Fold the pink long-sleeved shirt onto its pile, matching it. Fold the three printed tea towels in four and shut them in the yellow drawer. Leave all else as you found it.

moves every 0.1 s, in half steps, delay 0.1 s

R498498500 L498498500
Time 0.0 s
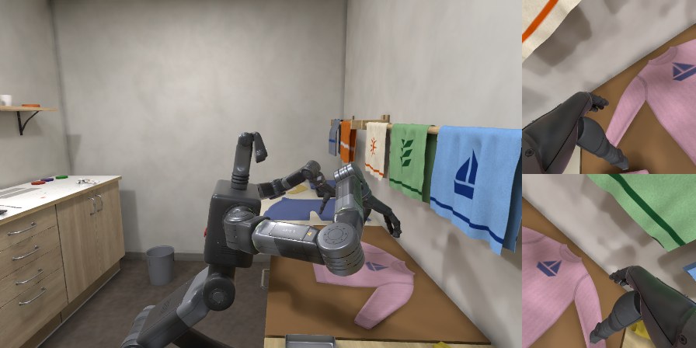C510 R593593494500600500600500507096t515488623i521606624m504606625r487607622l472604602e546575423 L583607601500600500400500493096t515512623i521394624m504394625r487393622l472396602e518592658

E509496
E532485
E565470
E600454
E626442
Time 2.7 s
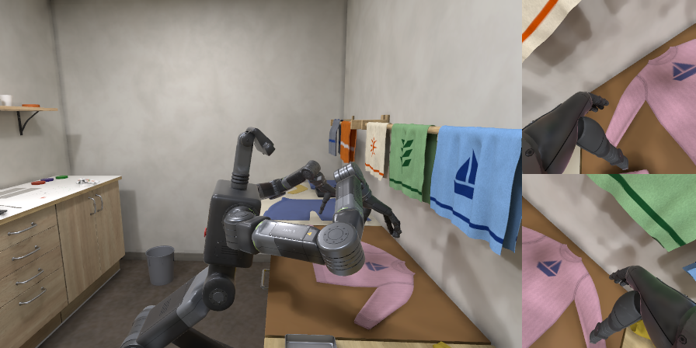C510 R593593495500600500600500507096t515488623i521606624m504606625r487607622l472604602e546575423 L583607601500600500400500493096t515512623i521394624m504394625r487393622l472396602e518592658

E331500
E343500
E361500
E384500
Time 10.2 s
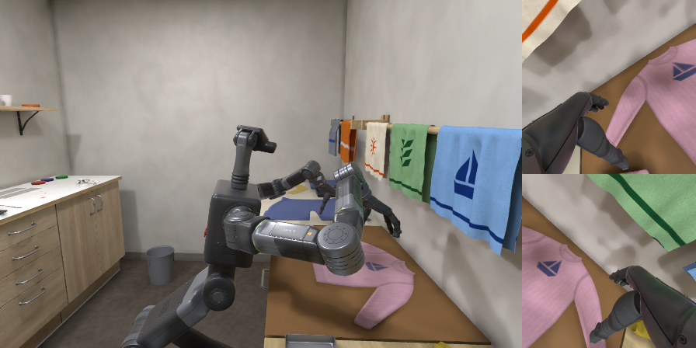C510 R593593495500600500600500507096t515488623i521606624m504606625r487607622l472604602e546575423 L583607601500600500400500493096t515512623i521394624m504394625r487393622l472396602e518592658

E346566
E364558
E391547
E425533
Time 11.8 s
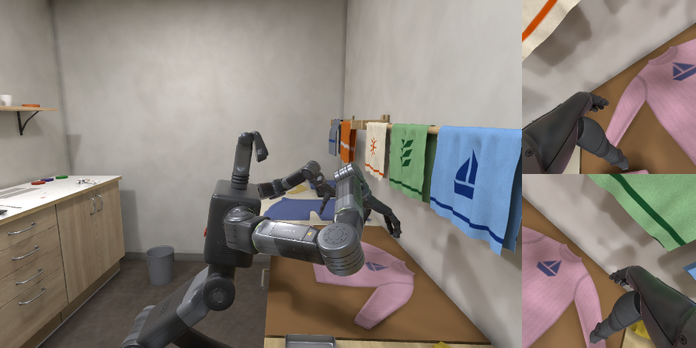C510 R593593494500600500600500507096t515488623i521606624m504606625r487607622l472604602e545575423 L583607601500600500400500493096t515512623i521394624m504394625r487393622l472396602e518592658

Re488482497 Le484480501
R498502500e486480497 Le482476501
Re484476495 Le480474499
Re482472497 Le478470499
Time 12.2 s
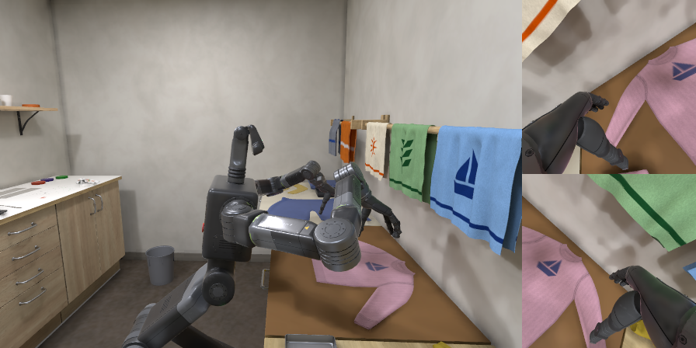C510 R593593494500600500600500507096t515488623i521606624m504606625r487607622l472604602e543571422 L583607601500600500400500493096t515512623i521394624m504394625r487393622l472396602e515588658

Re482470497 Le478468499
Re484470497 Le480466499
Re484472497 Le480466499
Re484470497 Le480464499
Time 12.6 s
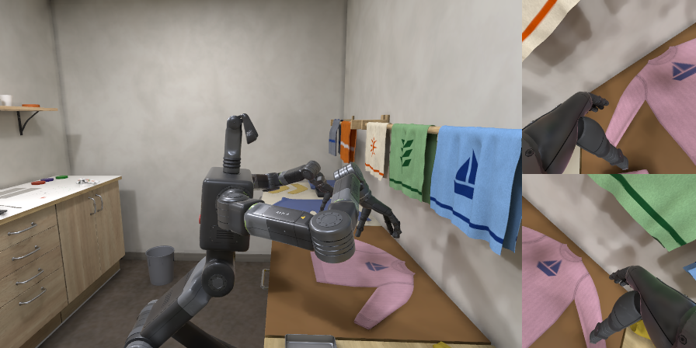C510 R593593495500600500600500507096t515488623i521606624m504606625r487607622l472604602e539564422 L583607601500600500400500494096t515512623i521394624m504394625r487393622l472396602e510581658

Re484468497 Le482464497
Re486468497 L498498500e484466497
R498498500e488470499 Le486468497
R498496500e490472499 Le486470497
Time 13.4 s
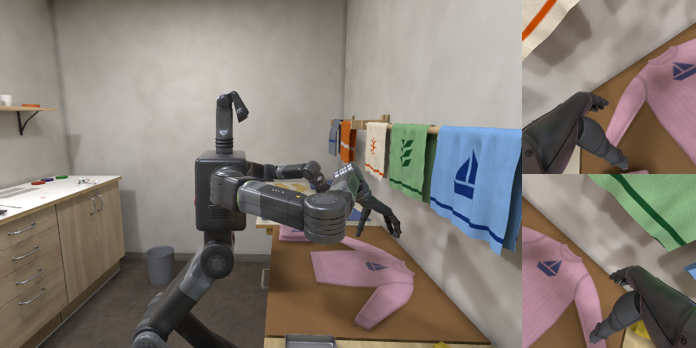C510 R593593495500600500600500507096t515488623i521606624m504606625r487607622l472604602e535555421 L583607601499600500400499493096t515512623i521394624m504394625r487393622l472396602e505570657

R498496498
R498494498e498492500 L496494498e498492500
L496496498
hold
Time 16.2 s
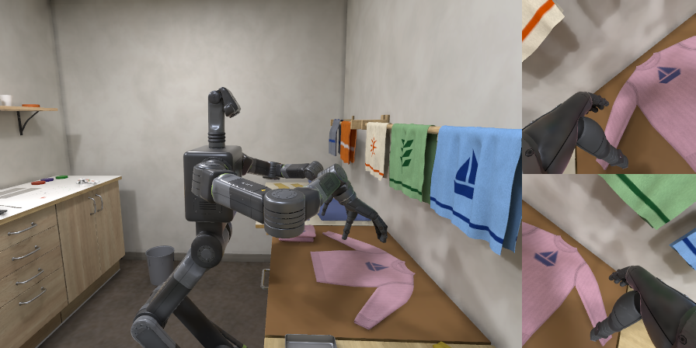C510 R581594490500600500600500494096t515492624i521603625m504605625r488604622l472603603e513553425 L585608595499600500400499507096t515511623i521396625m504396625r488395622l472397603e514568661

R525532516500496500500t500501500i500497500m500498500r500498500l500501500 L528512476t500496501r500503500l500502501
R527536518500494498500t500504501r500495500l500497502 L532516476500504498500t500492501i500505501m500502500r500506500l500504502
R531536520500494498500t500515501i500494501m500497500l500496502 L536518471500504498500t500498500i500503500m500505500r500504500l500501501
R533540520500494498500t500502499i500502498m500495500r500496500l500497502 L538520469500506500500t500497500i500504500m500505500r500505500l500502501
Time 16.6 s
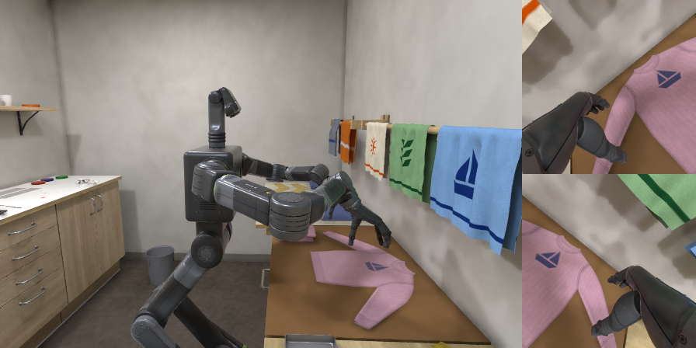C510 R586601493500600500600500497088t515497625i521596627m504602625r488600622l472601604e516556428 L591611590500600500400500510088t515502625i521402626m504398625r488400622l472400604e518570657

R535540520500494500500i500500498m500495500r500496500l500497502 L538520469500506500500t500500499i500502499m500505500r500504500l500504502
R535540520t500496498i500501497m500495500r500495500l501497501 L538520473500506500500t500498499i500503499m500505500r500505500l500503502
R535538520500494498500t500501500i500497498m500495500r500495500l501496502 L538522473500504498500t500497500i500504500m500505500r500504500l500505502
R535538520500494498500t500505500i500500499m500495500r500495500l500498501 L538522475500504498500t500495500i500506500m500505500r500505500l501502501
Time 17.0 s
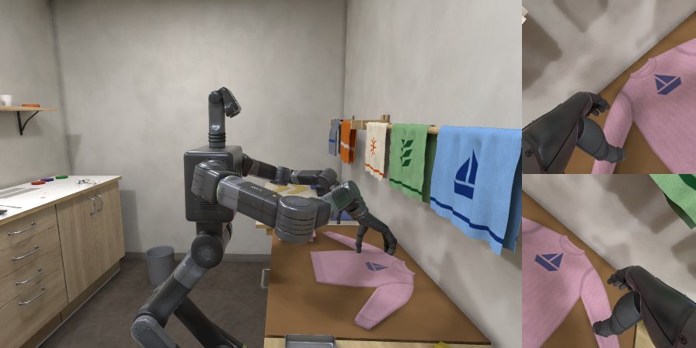C510 R594609497499600500600501501079t515500624i521592626m504596625r488594622l472596607e520559433 L599615585499600500401499514080t515501624i521406625m504404625r488406622l472403606e524573650

R537538518500494498500i500496500m500495500r500495500l500495502 L538522475500506498500t500495500m500505500r500504500l501505502
R537538518502496500500t500504500i500495500m500495500r500495500l500497501 L538522475500506498500t500494500m500501500r500505500l500504501
R537536518502494500500t500504500m500495500r500495500l500497501 L538522475500506498500t500480499i500510500m500506499r500504500
R539536517500494498500t500505500i500495500m500495500r500495500l500494501 L539524477t500497500i500505500m500505500r500504500l500503501
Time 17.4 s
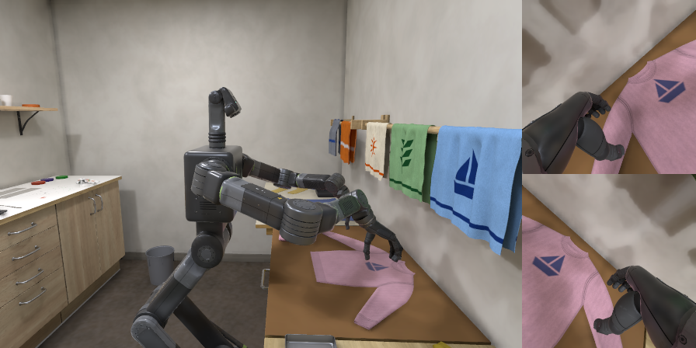C510 R601616500499600500600501504068t515505624i521588625m504589625r488588622l472591608e524563438 L607620580500600500401500517069t515494624i521411625m504409625r488411622l473410609e528575643

R539536515500494498500i500496500m500495500 L539524479500504500500t500499500m500505500r500504500l500503500
R539534517t500506500m500498500r500496500l500494500 L539524479500504500500t500503500i500501500m500505501r500505500l500505500
R541534515500498498500t501520498i500490499m500494499 L539524479500504498500t500495500i500503500m500501500e523500460
R543532515500498498500t500503500i500496500m500496500r500497500l500497500 L539524481500504498500t500486499i500507500m500502500r500504500l500503500
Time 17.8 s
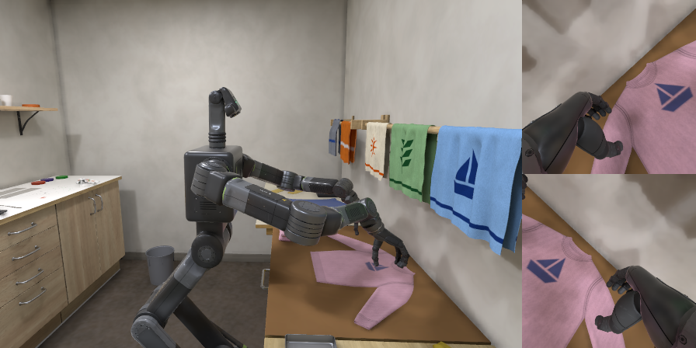C510 R609624504500600500600500508057t515512624i521583625m504585625r488583622l472584609e527566445 L615625576499600500402499520057t515489624i521417625m504416625r488417622l473415609e532577636

R543534513t500506500i500495500m500496500r500498500 L539526483t500499500i500502500m500504500
R543532515500498500500t499494501i500500501r500498500l500498500 L539526483t500493499i500505500m500505500r500503500l500502500
R543532513m500498500r500498500 L539528483500502498500t500505500i501500500m500504500l500502500
R541528511500498498500t500498500m500498500r500497500l500498500 L537526485t500502500i500501500r500502500l500502500
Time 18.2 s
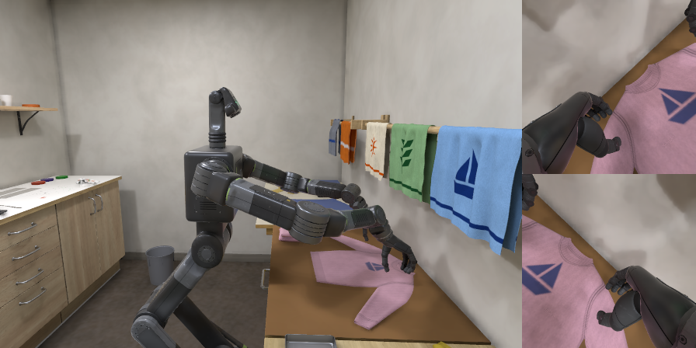C510 R618631506499600500600501509046t515518625i521578626m504580625r488580622l472582609e531569454 L623631573499600500402499521044t515481624i521423625m504420625r488420622l473418609e536577628

R537524510500498498500m500498500 L531524488500502498500m500502500
R531520510i500499499m500498500r500498500l500498500 L525520488t500501500i500501500m500502500r500502500l500502500
R524514506500498498500 L519516491500502500500t500496500i500502500m500501500
R518510505 L516510493t500499500i500501500m500501500
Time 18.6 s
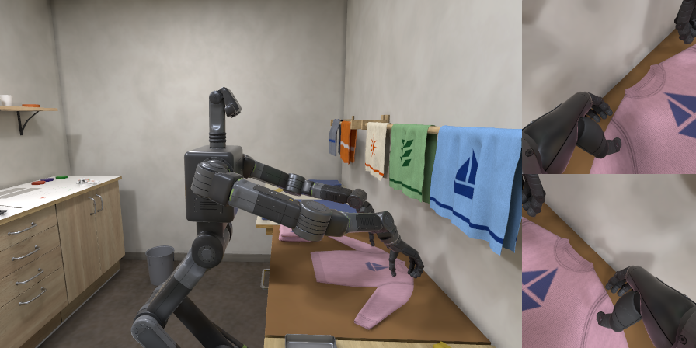C510 R625636508500600500599500510046t515517624i521577625m504578625r488578622l472579609e534571464 L629636570500600500403500523046t515484624i521423625m504422625r488422622l473420609e539578620

R510504501 L508504497
R502502502 L502500498
Lt500501500
hold
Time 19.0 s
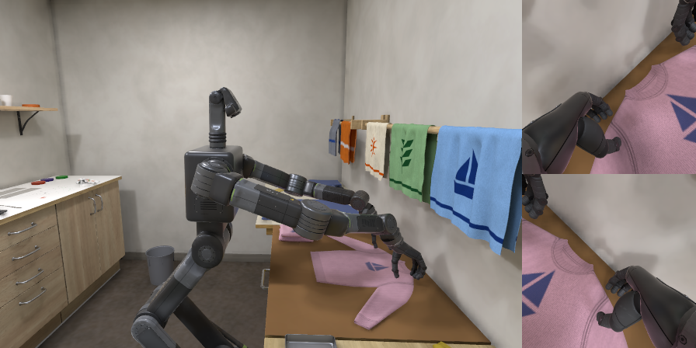C510 R627637509500600500599500511045t515517624i521577625m504577625r488578622l472579609e535571468 L631637570499600500403500523044t515482624i521424625m504423625r488423622l473421609e540578616

hold
hold
R498496500
R496494500 L496496500
L496494500
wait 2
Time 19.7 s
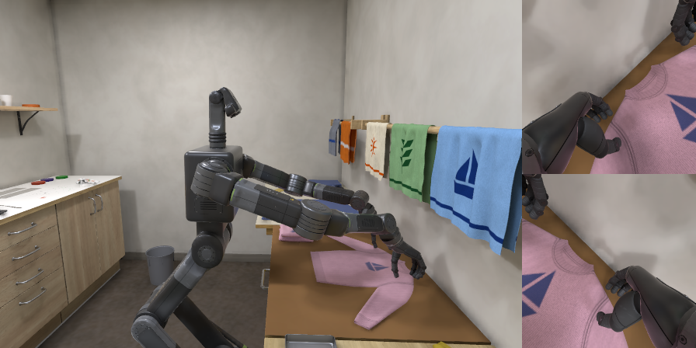C510 R627637509500600500599500511045t515517624i521577625m504577625r488578622l472579609e535571468 L631637570500600500403500523044t515483624i521424625m504423625r488423622l473421609e540578616

hold
R498502498 L498502498
R498506498 L498506498
R498510500 L496510498
R498510500 L496510500
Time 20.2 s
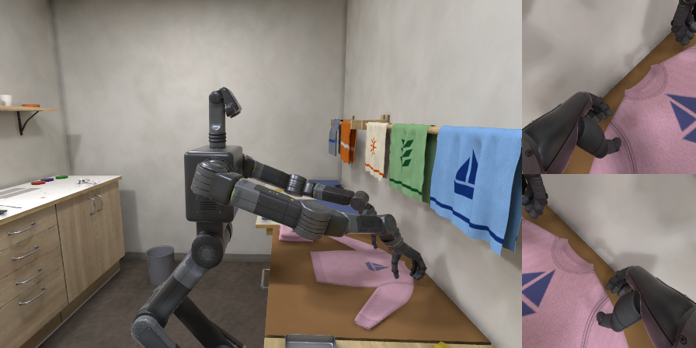C510 R627638509500600500599500511045t515517624i521577625m504577625r488578622l472579609e535572468 L631638570500600500403500523044t515483624i521424625m504423625r488423622l473421609e540579616

R496512500 L498512500
R496512500 L498512500
R496512500 L498510500
R498508500 L498508500
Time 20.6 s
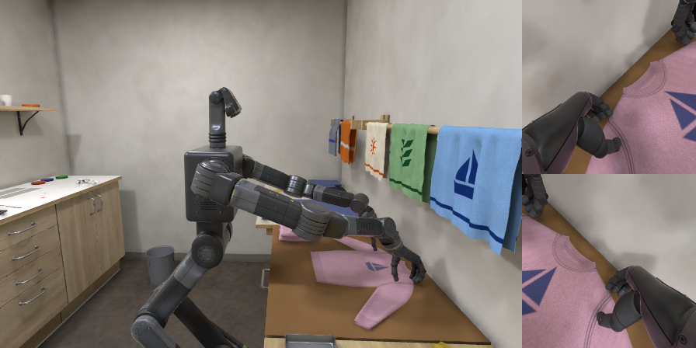C510 R627641509500600500599500511045t515517624i521577625m504577625r488578622l472579609e535573469 L631641570499600500403500523044t515483624i521424625m504423625r488423622l473421609e540579615

L498504500
hold
hold
R498500498 L498498498
L498500500
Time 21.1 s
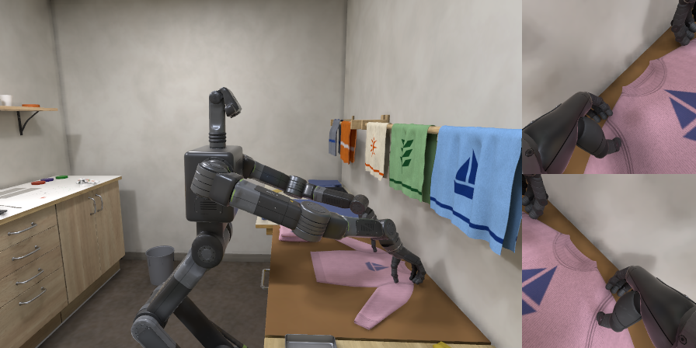C510 R627642509500600500599500511045t515517624i521577625m504577625r488578622l472579609e535573470 L631642570500600500403500523044t515483624i521424625m504423625r488423622l473421609e539580614

R498502500 L498502500
R498502500 L496502500
R496502500
hold
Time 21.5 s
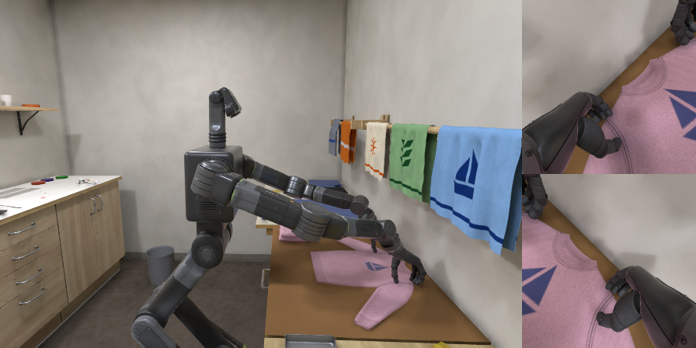C510 R627642509500600500599500511046t515516624i521577625m504577625r488578622l472579609e535574470 L631643570500600500403500523044t515483624i521424625m504423625r488423622l473421609e539580614

L498498500
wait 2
R498500500 L498500500
hold
R498502500 L498502500
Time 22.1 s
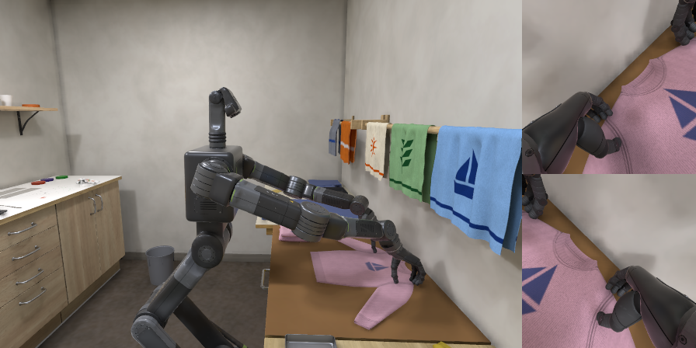C510 R627643509500600500599500511045t515517624i521577625m504577625r488578622l472579609e535574470 L631643570500600500403500523044t515483624i521424625m504423625r488423622l473421609e539580614

Rt500501500 L498502500
R498504500
Li500499500
hold
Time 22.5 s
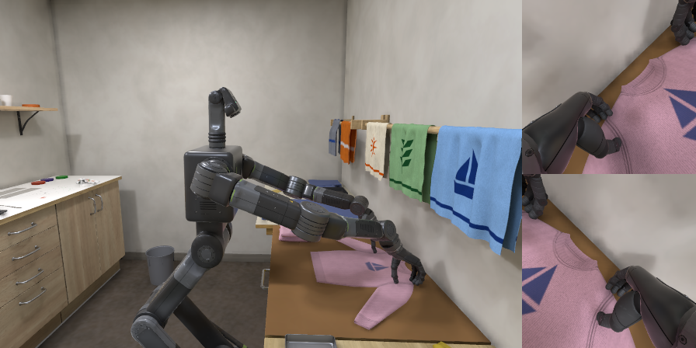C510 R627643509500600500599500511045t515517624i521577625m504577625r488578622l472579609e535574471 L631643570500600500403500523044t515483624i521424625m504423625r488423622l473421609e539580614

hold
Rr500496500l500496500 Lt500496500i500502500m500501500r500505500l500504500
Rt501513499i500494500m500497500r500495500l500495500 Lt501486498i500507499m500504499r500506500l500506500
Rt502524495i500488499m500494499 Lt501477495i500512498m500506499
Rt503532491i500484497m500491498r500497500l500498500 Lt502477494i500512498m500507499r500504500l500504500
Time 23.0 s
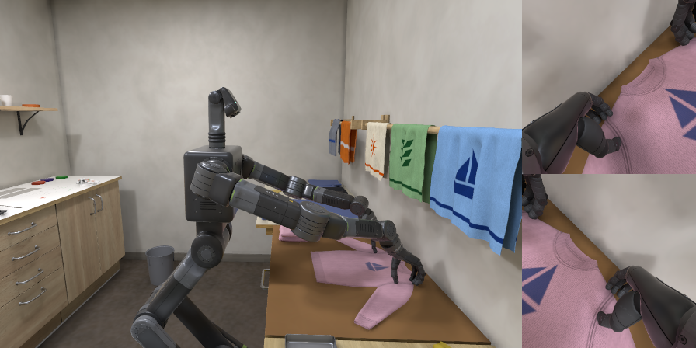C510 R627643509500600500599500511043t515518624i521576625m504576625r488574622l472576609e535574471 L631643570500600500403500523040t515480624i521426625m504424625r488427622l473424609e539580613

Rt503528490i500485496m500490498r500495500l500495500 Lt501483495i500510498m500507499r500504500l500504500
R496500498t501510497i500492498r500493500l500493500 Lt500496500i500505500r500505500l500505500
Rt499495504i500499501m500497501r500493500l500493500 L496498500t499505503i500501501r500506500l500506500
Rt498491504i500500501r500494500l500495500 Lt499508504m500502501r500505500l500506500
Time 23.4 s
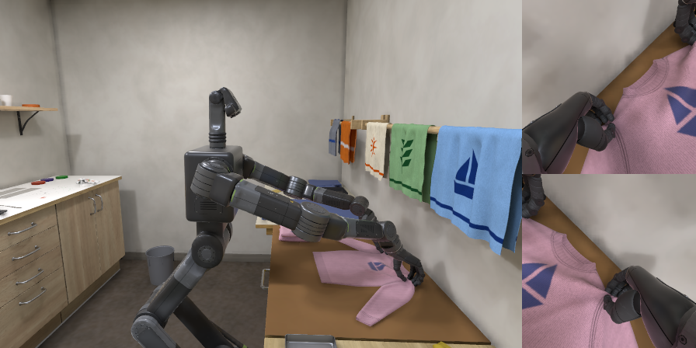C510 R627643509500600500599500511001t518548617i521562623m504565623r488569622l472570609e535574471 L631643570500600500403500523006t517457619i521438623m504433624r488432622l473430609e539581614

Rt498491504i500500501m500499501r500495500l500495500 Lt499507503i500499501r500504500
Rt499493503i500501501 Lt499505502
Rt499493502i500502501m500501501r499500500l501500500 Lt500506502i500497501m500499501r500499500l500499500
Rt499489502i500506501m500504501r500506500l500506500 Lt500509502i500495501m500497501r500495500l500495500
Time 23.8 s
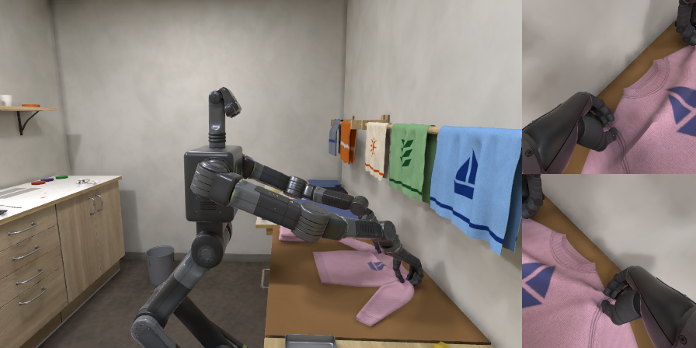C510 R627643509501600500599499511010t516538622i521562624m504564624r488562622l472564609e535574471 L631643570500600500403500523013t516465623i521438624m504435624r488437622l472436609e539581614

Rt499487502i500508501m500506501r500508500l500509500 Lt499510502i500493501m500496501r500493500l500492500
Rt500488502i500507501r500507500 Lt499510501i500493501m500496501r500494500
Rt500489502i500506501m500504501 Lt499509501m500497500
Rt500490502 Lt499509501i500495501m500499500
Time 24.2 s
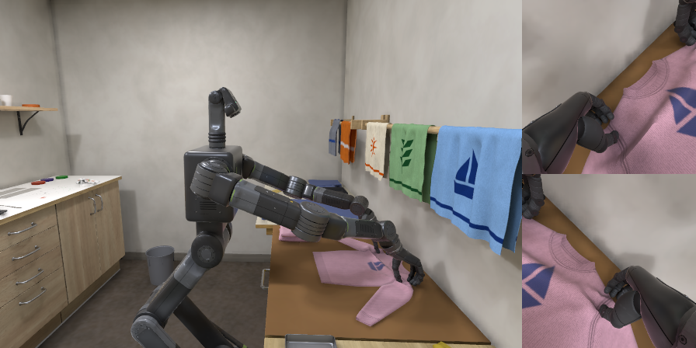C510 R627643509501600500599499511024t515529623i521568625m504569625r488569622l472571609e535574471 L631643570500600500403500523024t515471624i521432625m504431626r488431622l472429609e539580614

Rt500491501m500501500 Lt499508500i500496500
Rt500496501i500499501m500497500r500498500l500498500 Lt500503500i500499500m500502500r500502500l500502500
Rt500504499i500498499m500498499r500494500l500494500 Lt500500501i500501500m500501500
Rt501513498i500494499m500496499 Lt500491499i500505499m500502499r500506500l500506500
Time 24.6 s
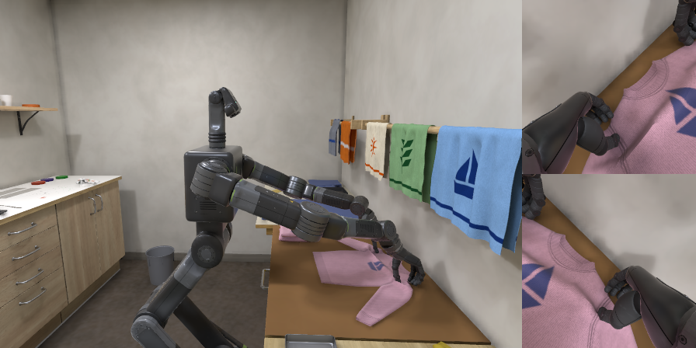C510 R627643509500600500599500511030t515525624i521570625m504570626r487570622l472572609e535574471 L631643570500600500403500523031t515476624i521430625m504430626r488430622l472428609e539580613

Rt501520494i500491497m500495498 Lt501481495i500510498m500504498
Rt501515496i500493499m500496499 Lt502477493i500512497m500506498l500504500
Rt501515495i500492498m500495499r500498500l500498500 Lt502479492i499512497m500506498r500502500l500502500
Rt501507498r500498500 Lt501489496m500505499r500503500l500503500
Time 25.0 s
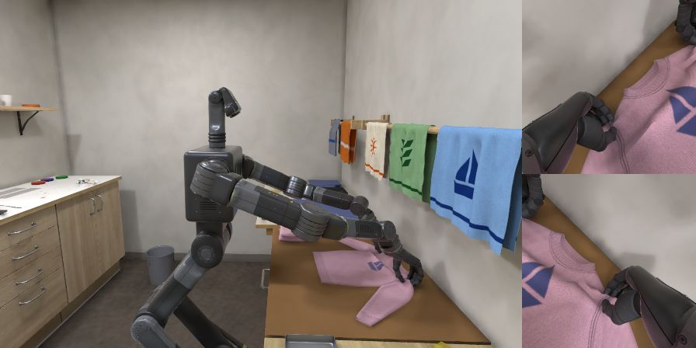C510 R627643509500600500599500511006t516542620i521561623m504565624r487565622l472566609e535574471 L631643570499600500403500523007t516459620i521439624m504435624r488436622l472434609e539581613

Rt500502500i500497500r500497500l500497500 Lt500497499i500504499r500503500l500503500
Rt500498501i500498500m500499500r500497500l500497500 Lt500502501i500502500m500500501r500503500l500503500
Rt499496502i500499500m500500501r500497500l500497500 Lt500503502m500500501r500503500l500503500
Rt499496502 Lt500503502
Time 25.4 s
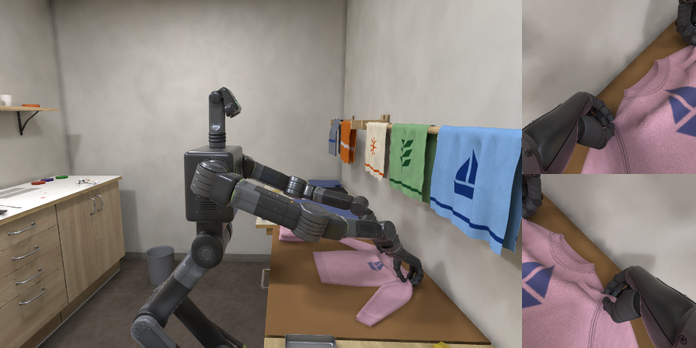C510 R627643509501600500599499511003t516543620i521560624m504562624r487561622l472563609e535574471 L631643570500600500403500523002t516456620i521441624m504438624r488439622l472437609e539581614

Rt500499501i500499500m500499500r500498500 Lt500500501i500502500
Rt501508497i500495499m500497499l501499500 Lt501491497i500506499m500503500r500502500l500501500
Rt502516493i499491497m500494498 Lt502485494i500509497m500505499l500501500
Rt503524487i499485494m500492497r500499500l500498500 Lt503477488i499515494m500508497r500502500l500502500
Rt503526486i499484494m500492497r500499500 Lt503475486i499517493m500508497r500502500l500502500
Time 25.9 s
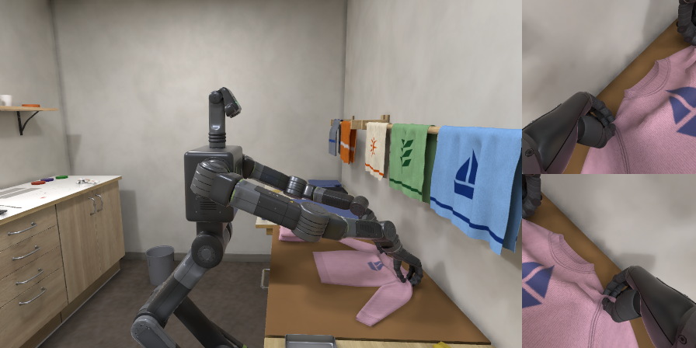C510 R627643509501600500599499511001t516544621i521559624m504560624r487559622l473561609e535574471 L631643570500600500403500523000t516456621i521442624m504441624r488442622l472440609e539581614

Rt504527484i499483493 Lt504473484i499519492l500502500
Rt504528484i499481493m500492497r500498500l500499500 Lt504473484i500520492m500506498r500502500l500502500
Rl500498500 Lt504472484
Rt504528484i501480492m501492497r500498500 Li499521492m500506498r500502500l501502500
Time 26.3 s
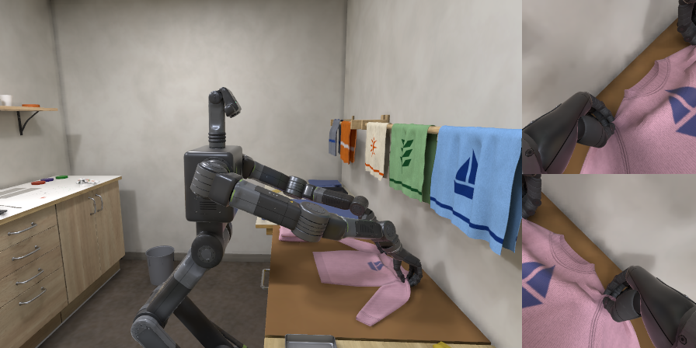C510 R627643509501600500599499511000t516545621i519560624m504558623r487557622l472559609e535574471 L631643570500600500403500523000t516454620i521441624m504445623r488444622l472442609e539581614

Rt505529483i502479491m501492497r500498500l500498500 Li496520491m501506498r500502500l501503500
Rm501491497 Lt504487492i496515493r500503500
Lt505488493m501506498l500502500
Ri494480492r500499500l500499500 Lt502520510i501494503m500498502r500502500l500502500
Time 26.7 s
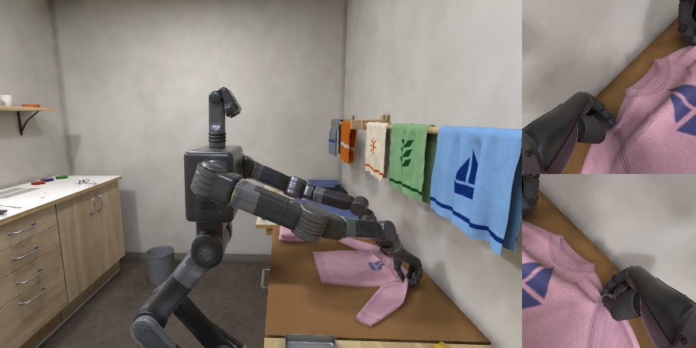C510 R627643509501600500599499511000t518547620i526558624m504557624r487555622l472557609e535574471 L631644570500600500403500523000t513440614i520450622m504447623r488447622l473445609e539581613

Rt503527484m500490496r500498500l500498500 Lt500517510i498496503m500501502r500505500l500505500
Lt500515509i498498503m500502502l500505500
Ri497479491m501489495 Lm500504501r500504500
Rt506527483i498478490m502488495r500499500l501499500 Lt501512507i499503501m501506500
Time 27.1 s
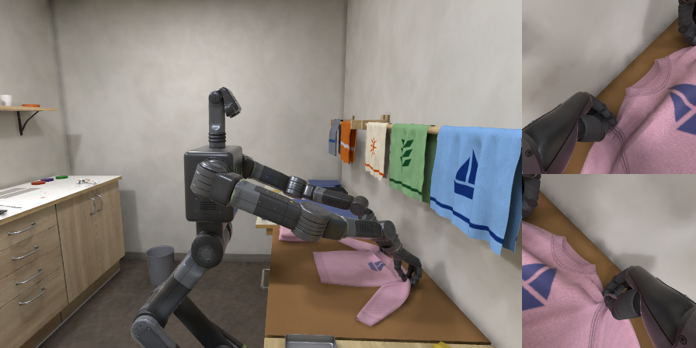C510 R627643509501600500599499511000t514549620i521558625m503558625r487553622l472555609e535574471 L631643570500600500403500523000t514442618i522448625m503447625r488451622l472449609e539581614

Rt506528483r500499500 Li499505499
Rl500499500 Lt501510505i499506498
Rr500499500l500499500 Lt502505501i498508497m501506497
R498498500 L498498500t504490493i497517493m501511494
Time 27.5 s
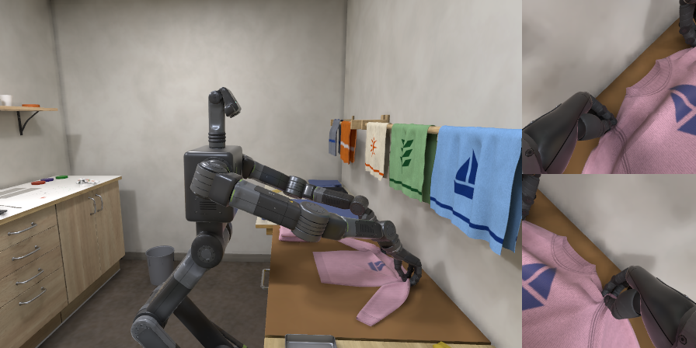C510 R627643509501600500599499511000t515549620i524557625m504558625r487552622l473554609e535574471 L631643570500600500403500523000t514443620i523447626m503450627r488453622l473451609e539580614

Lt506478484i496524488m502515491
Lt506476484i496524488
Li496521489
Lm502510494
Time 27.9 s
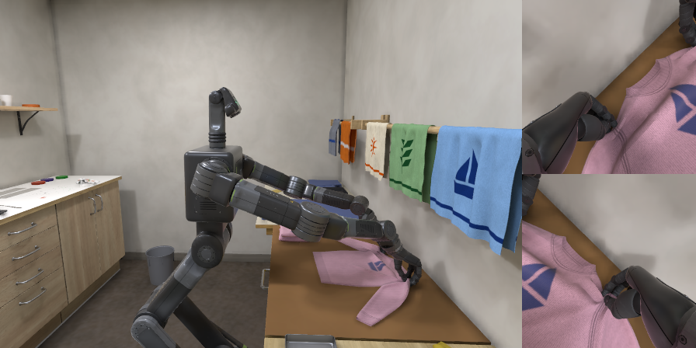C510 R627643509500600500599500511000t515549620i524557625m504558626r487552622l472554609e535574471 L631643570500600500403500523000t513441618i522452625m503454624r488453622l473451609e539580614

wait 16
L498496498t506481488i497519491m501510495
L498494500t505485491i497516492m501508496
L498490500t504493496i498512494m501504497r499498500l500498500
L498488500t501506503i498505498m500499499r500496500l500496500
